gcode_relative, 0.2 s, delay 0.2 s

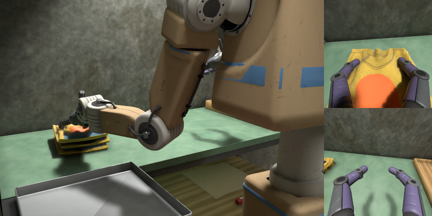R 513 -16 1038, 87 21 -44, 23 -97 0, 50, tips 0 -33 146, 0 33 146. L 589 438 860, 88 8 -47, 9 -100 0, 92, tips 0 56 146, 0 -53 147. Base. Camera -462 561 1175, 89 -39 -24, -39 -92 1

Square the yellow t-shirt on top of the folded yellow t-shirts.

T1 G91 G1 X0.0 Y0.0 Z0.0 A0.0 B0.0 C0.0 S49.8
T2 G91 G1 X0.0 Y0.0 Z0.0 A0.0 B0.0 C0.0 S104.4
T2 M100 (thumb) 0.0 4.1 0.0
T2 M100 (index) 0.0 -7.5 0.2
